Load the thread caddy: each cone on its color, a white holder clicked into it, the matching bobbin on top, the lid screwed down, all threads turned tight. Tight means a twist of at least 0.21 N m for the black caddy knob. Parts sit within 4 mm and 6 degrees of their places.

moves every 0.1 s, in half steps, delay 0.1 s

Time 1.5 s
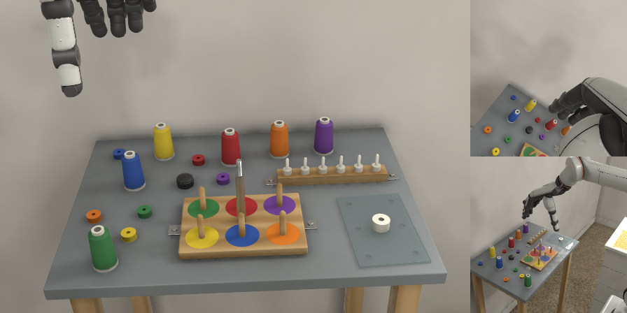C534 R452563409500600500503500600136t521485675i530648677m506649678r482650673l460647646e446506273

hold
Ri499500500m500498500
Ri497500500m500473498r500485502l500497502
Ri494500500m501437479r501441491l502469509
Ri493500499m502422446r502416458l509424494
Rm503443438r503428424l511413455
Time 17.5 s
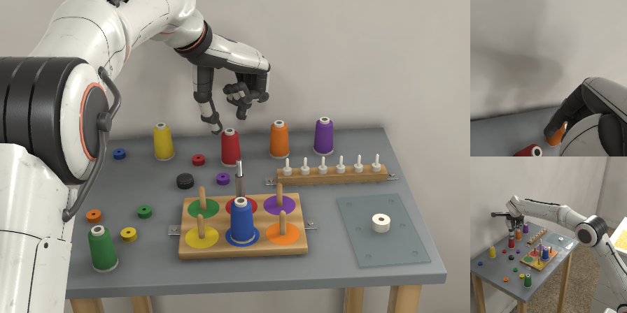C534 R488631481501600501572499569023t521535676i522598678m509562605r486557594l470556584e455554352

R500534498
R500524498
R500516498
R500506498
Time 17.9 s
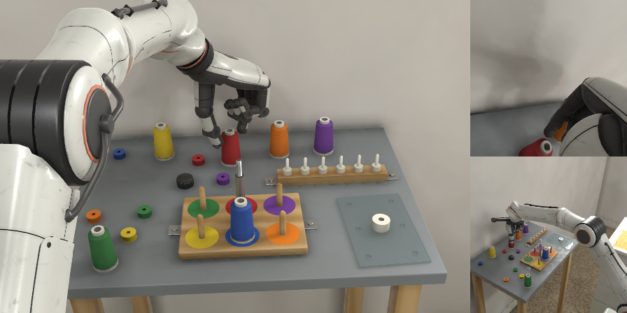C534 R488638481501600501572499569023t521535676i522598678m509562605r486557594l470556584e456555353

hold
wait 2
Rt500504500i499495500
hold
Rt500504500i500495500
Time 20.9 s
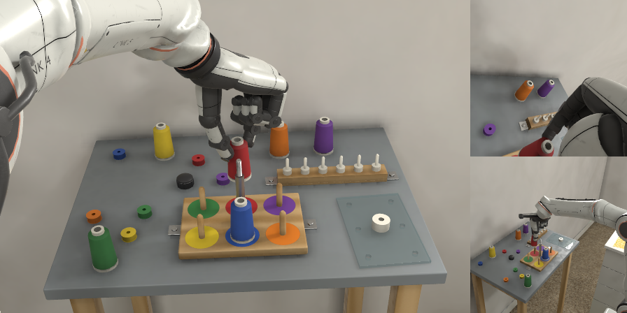C534 R493620442501600502572498570012t522542676i522589678m509564589r485561579l469560572e453532315

hold
R500500498
hold
hold
hold
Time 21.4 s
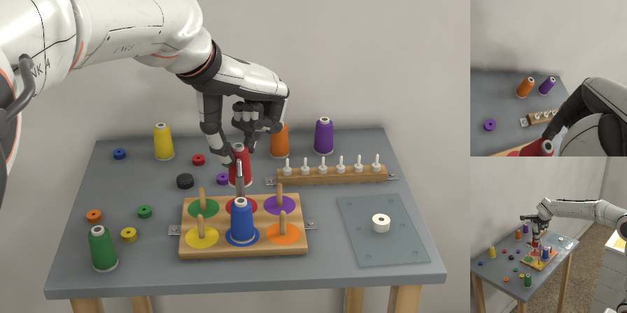C534 R493621441501600501571498570012t522542676i522589678m509564589r485561579l469559572e453532315

R500510498
R500526498
R502536496
R500538498
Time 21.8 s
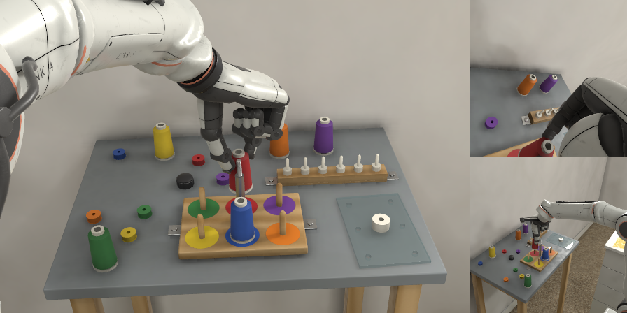C534 R493625441501600501571498570012t522542676i522589678m509564589r485561579l469560572e453532316

R500536498
R500532498
R500522498
R500514498
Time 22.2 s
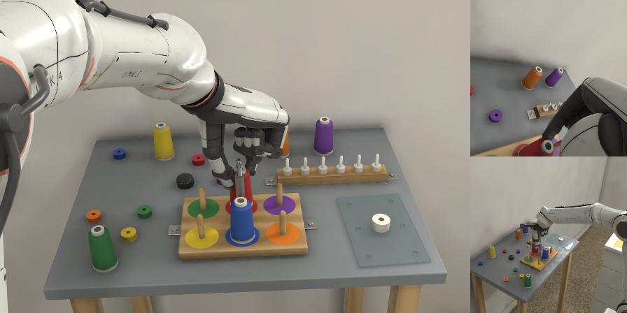C534 R493633441501600501571499570012t522542676i522589678m509564589r485561579l469559572e454533318

R500508498
hold
hold
Rt500511497i501489497
Rt500504499i500496499
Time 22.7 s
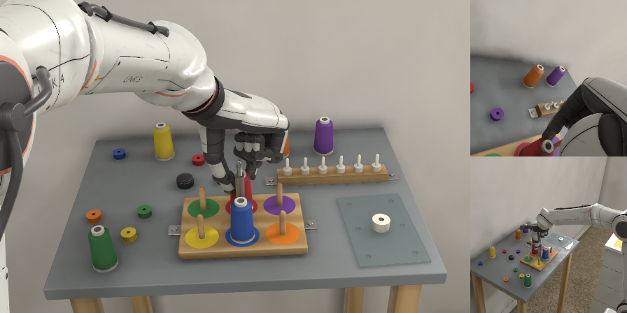C534 R493634441501600501571498570012t522542676i522589678m509564589r485561579l469559572e454533319

Rt500499500i500501500
Rt500499500i500501500
Rt500498500i500502500
R500498498t500498500i500502500
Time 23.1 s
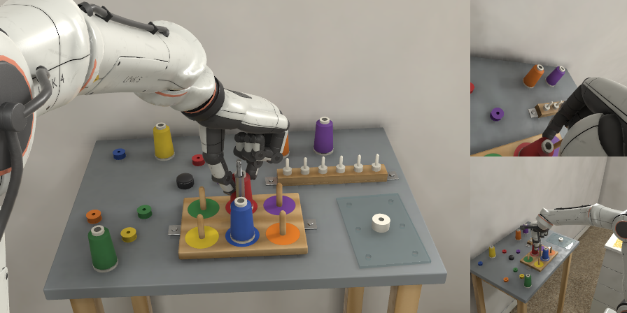C534 R493634441501600501571498570015t522541676i522591678m509564589r485561579l469559572e454533319

Rt500494500i500507500m500499502r500499502l500499502
Rt500495500i500506500m500500503l500500504
Rt500497500m500498510r500497508l501497507
Rm500501510r500498506l502496506
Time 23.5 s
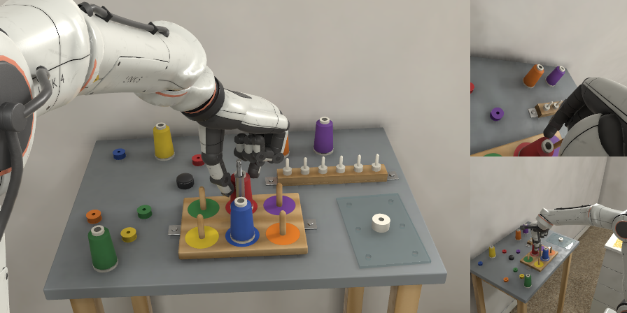C534 R493634441501600501571498570023t522535676i522597678m509563591r485560582l468559575e454533318

R500496498m500501507r500499504l501497506
R500480498m499502505r501498505l501499505
R500464498l501500503
R498458502r500499504l501500503
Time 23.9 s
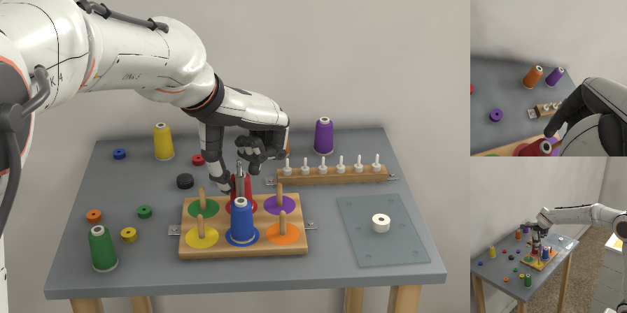C534 R493632441501600501571498570024t522535676i522598678m509564601r486557589l469555583e454533318

R492462508m500499502r500500503
R476474527
R459486548500502500500m500499502r500501502
R446492567m500499502
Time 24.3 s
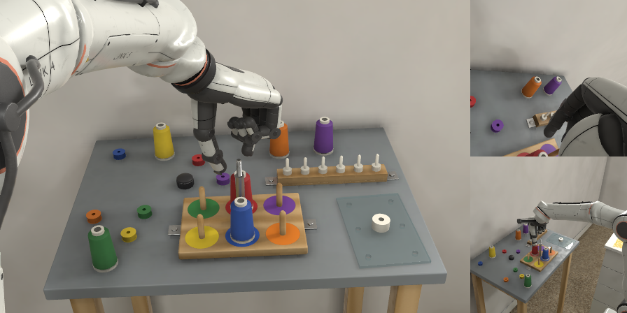C534 R490625445501600501571498570023t522535676i522598678m509563603r486556593l470555585e453533318

R437494579500502500500
R433496582500502500500
R433500580500502500500m500500501
R435500578502502500500
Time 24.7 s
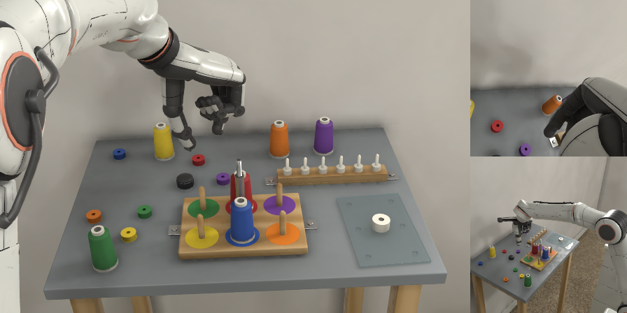C534 R476625463501600500573499569023t522535676i522598678m509562605r486557594l470555585e451539332

R435502578502502500500
R437504579502502500500
R442506573
R453508557
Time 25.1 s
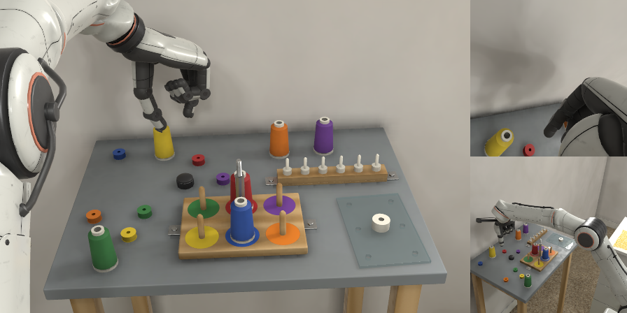C534 R462626480502600500574499567023t522535676i522598678m509561605r486557594l470555585e446551349

R463508544504502500500
R478510527
R491512512502500502500
hold
